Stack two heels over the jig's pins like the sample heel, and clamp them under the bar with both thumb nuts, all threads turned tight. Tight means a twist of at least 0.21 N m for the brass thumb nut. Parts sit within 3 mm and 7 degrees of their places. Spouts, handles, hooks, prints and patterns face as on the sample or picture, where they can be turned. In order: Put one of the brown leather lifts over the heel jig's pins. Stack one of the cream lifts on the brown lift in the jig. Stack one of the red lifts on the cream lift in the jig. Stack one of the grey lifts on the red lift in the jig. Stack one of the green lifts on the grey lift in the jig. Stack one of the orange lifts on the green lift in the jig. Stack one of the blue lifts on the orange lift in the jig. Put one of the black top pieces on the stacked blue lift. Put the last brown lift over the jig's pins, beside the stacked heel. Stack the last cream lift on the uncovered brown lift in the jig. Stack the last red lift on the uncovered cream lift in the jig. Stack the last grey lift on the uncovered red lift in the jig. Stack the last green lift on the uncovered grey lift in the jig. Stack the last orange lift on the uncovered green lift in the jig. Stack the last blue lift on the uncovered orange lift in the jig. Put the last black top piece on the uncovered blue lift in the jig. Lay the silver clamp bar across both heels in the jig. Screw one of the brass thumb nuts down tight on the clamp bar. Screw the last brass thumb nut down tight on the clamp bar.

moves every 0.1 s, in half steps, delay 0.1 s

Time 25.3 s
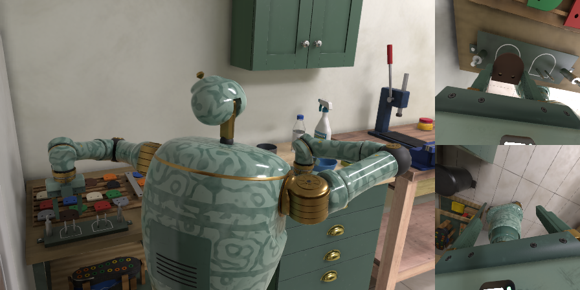C520 R574667550500600500587500451110e625603499 L383665520500600500591500541057e407631584

L499510498
L497518500
L497522500
L499524498
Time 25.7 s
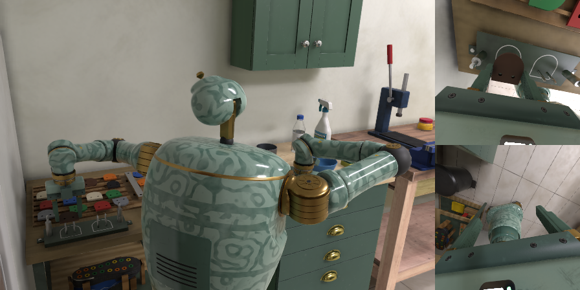C520 R574667550500600500587500452110e625603499 L382668520500600500591500541057e407632584

L499532498
L500542500
L500544500
L500540500
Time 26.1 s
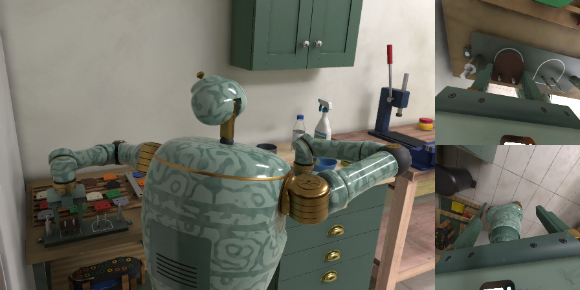C520 R574667550500600500587500452110e625603499 L382675520500600500591500542057e409634585

L499526498
hold
hold
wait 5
L499500498500500500510
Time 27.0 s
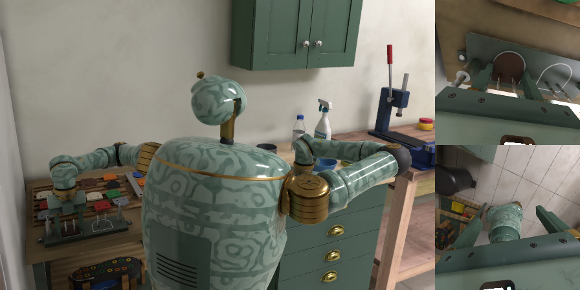C520 R574667550500600500587500451110e625603499 L382680520500600500591500542057e410636585

L499500498500500500509
hold
hold
L500488500
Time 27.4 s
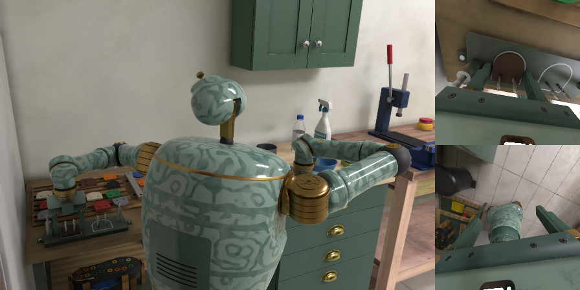C520 R574667550500600500587500452110e625603499 L382680520500600500591500542066e410636585

L500460500
L500432500
L497410505
L486412520
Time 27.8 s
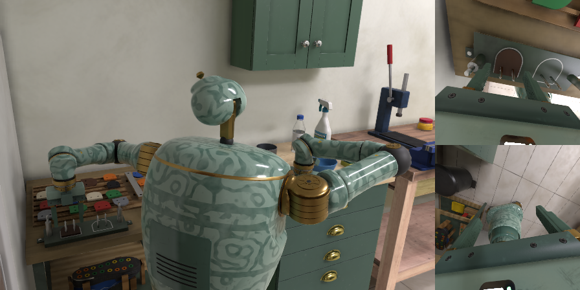C520 R574667550500600500587500452110e625603499 L382670520500600500591500542066e409633585

L464440547
L447474570500500500503
L436500582
L431512586
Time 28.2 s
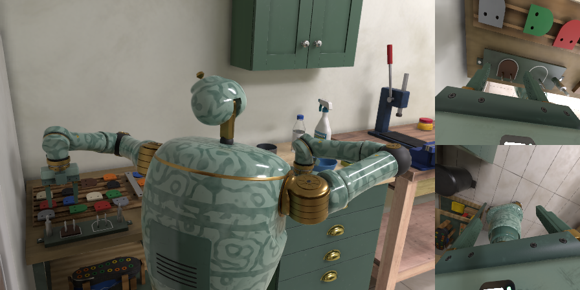C520 R574667550500600500587500452110e625603499 L374659531500600499591500542069e411627587

L433518587
L433520587
L433520587e505496503
L433518587503502503500e500500500
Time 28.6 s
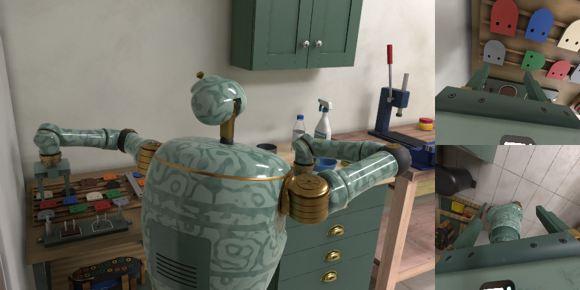C520 R574667550500600500587500452110e625603499 L360663549501600499591500542069e416624591

L433518587503502503503
L431520589
L431520589
L436518585
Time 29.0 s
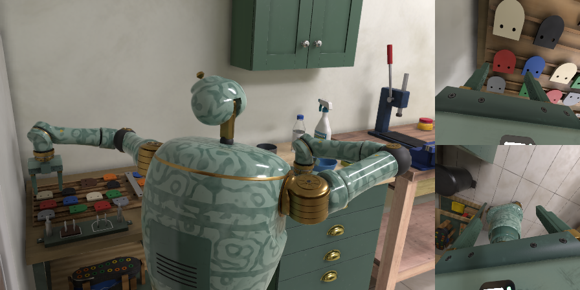C520 R574667550500600500587500452110e625603499 L346667567500600499591500541072e414623590

L447516573
L459512554
L478506530
hold
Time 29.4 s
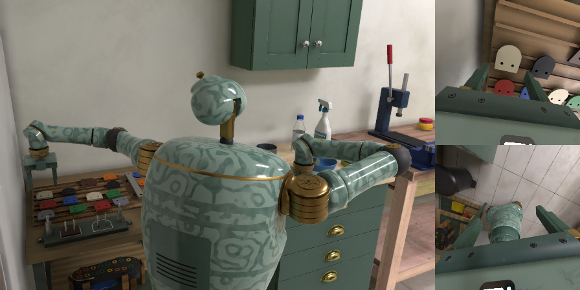C520 R574667550500600500587500452110e625603499 L336669580500600499591500541072e408622586

hold
hold
L499520498502500499497
L499538498
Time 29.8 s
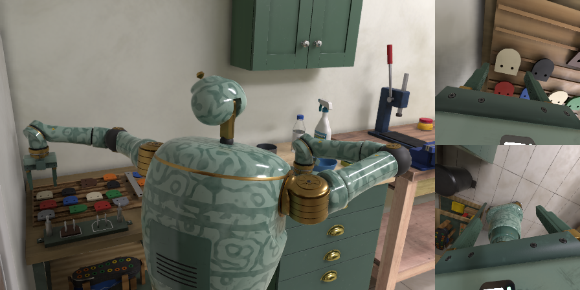C520 R574667550500600500587500451110e625603499 L336670581500600500591501541072e408622586

L499544498
L500538500
L500522500
hold
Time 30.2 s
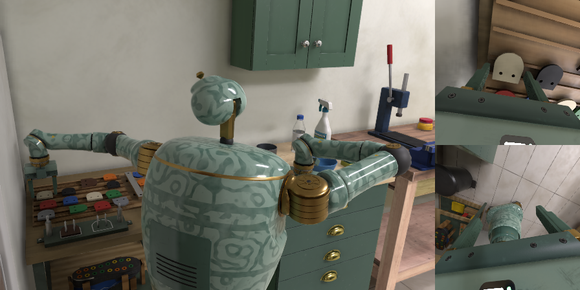C520 R574667550500600500587500452110e625603499 L336679581500600500591500541069e407625585

hold
L502498499501500502482
hold
L500500500
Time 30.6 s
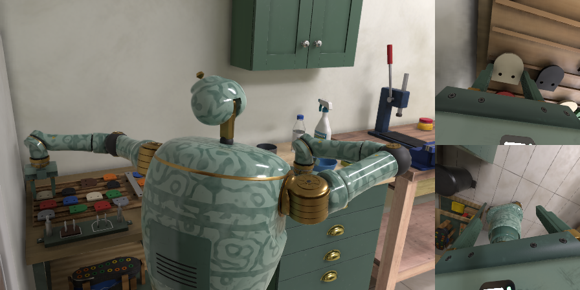C520 R574667550500600500587500451110e625603499 L336679581500600501591500541056e408626585

hold
L499500498500500500495
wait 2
L500476497
L506450492
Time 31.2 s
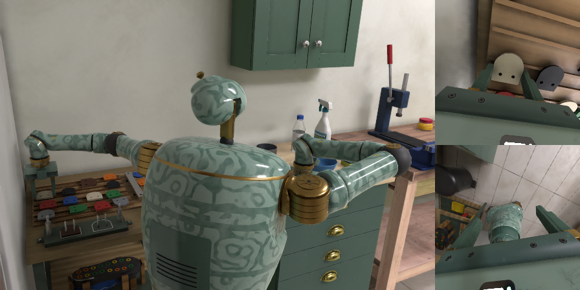C520 R574667550500600500587500451110e625603499 L336679581500600501591500541056e408626585

L525442468
L545448439499500498500
L561466421
L567482413
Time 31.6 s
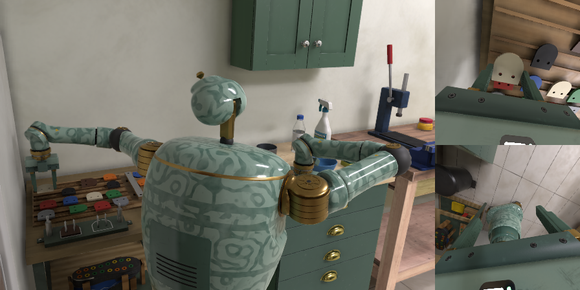C520 R574667550500600500587500452110e625603499 L342667572499600501591501541056e411622588

L569490409
L570492407
L570494407e507520502
L570492407e500524497
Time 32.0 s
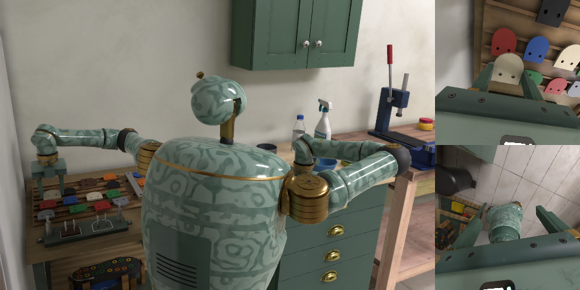C520 R574667550500600500587500452110e625603499 L355665556499600501591501541056e416624591

L570492407
L569492406
L569496406
L567498410
